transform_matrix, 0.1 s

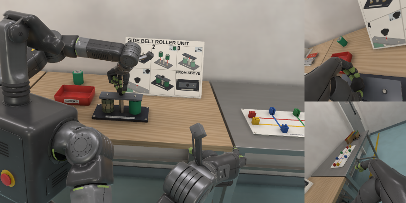R 203 -508 204, 81 40 -42, 43 -90 -2, 96, tips 15 -12 123, 23 106 124, 6 106 125, -10 40 66, -21 39 60. L 520 -36 130, 1 0 -100, -50 -86 0, 28, tips 13 -25 124, 24 -68 125, 6 -68 125, -10 -42 57, -22 -42 52. Base. Camera -345 -558 643, 80 34 -49, 42 -91 5
right matrix: 0.385 0.433 0.815 0.203 0.169 -0.901 0.400 -0.508 0.907 -0.017 -0.420 0.204; gripper: 0.096; thumb: 0.015 -0.012 0.123; index: 0.023 0.106 0.124; middle: 0.006 0.106 0.125; ring: -0.010 0.040 0.066; little: -0.021 0.039 0.060
left matrix: 0.864 -0.503 0.007 0.520 -0.503 -0.864 -0.002 -0.036 0.007 -0.002 -1.000 0.130; gripper: 0.028; thumb: 0.013 -0.025 0.124; index: 0.024 -0.068 0.125; middle: 0.006 -0.068 0.125; ring: -0.010 -0.042 0.057; little: -0.022 -0.042 0.052
base: 0.000 0.000 0.000

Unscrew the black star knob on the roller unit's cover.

right matrix: 0.386 0.434 0.814 0.204 0.170 -0.901 0.400 -0.508 0.907 -0.016 -0.422 0.205; middle: 0.005 0.106 0.125
left matrix: 0.992 -0.127 0.002 0.520 -0.127 -0.992 0.002 -0.037 0.002 -0.002 -1.000 0.130; gripper: 0.031; thumb: 0.013 -0.022 0.124; index: 0.023 -0.070 0.125; middle: 0.006 -0.070 0.125; ring: -0.010 -0.041 0.057; little: -0.021 -0.041 0.052
